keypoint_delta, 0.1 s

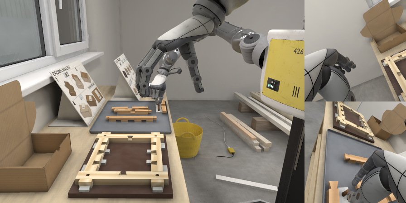R 40 380 1177, 0 100 0, -53 0 -85, 6, tips 16 34 134, 17 66 135, 7 47 80, -11 43 71. L 41 117 463, 0 100 0, 98 0 22, 104, tips 9 10 133, 25 -112 135, 6 -113 135, -11 -113 131. Base. Camera 448, 0 31 95, 100 -1 0

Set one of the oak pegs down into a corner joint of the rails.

R500517500502500503498500496t500500501i500501500m500499500r500500500 L500500500 B500500500
